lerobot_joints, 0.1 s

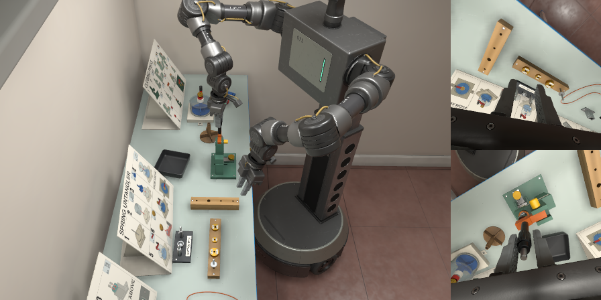R joints 105 19 -123 120 -59 -1 -127, 432 -156 253, 0 0 -100, 72 70 0, 24. L joints 98 23 -125 112 -52 -24 -17, 527 168 213, 34 -7 -94, 20 98 0, 30. Torso joints 854. Base. Camera 1102 979 1404, -37 -60 -71, -85 52 1
{"right_j1.pos": 105.3, "right_j2.pos": 18.6, "right_j3.pos": -123.0, "right_j4.pos": 120.4, "right_j5.pos": -58.8, "right_j6.pos": -0.9, "right_j7.pos": -127.0, "right_grip.pos": 22, "left_j1.pos": 97.9, "left_j2.pos": 23.3, "left_j3.pos": -124.7, "left_j4.pos": 112.5, "left_j5.pos": -52.0, "left_j6.pos": -23.9, "left_j7.pos": -17.3, "left_grip.pos": 27, "t1.pos": 853.7, "forward.pos": 0.0, "left.pos": 0.0, "turn_left.pos": 0.0}

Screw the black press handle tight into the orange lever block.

{"right_j1.pos": 104.5, "right_j2.pos": 18.9, "right_j3.pos": -121.7, "right_j4.pos": 120.1, "right_j5.pos": -60.2, "right_j6.pos": -0.9, "right_j7.pos": -98.8, "right_grip.pos": 13, "left_j1.pos": 97.9, "left_j2.pos": 23.3, "left_j3.pos": -124.7, "left_j4.pos": 112.4, "left_j5.pos": -51.9, "left_j6.pos": -23.8, "left_j7.pos": -17.5, "left_grip.pos": 27, "t1.pos": 853.7, "forward.pos": 0.0, "left.pos": 0.0, "turn_left.pos": 0.0}
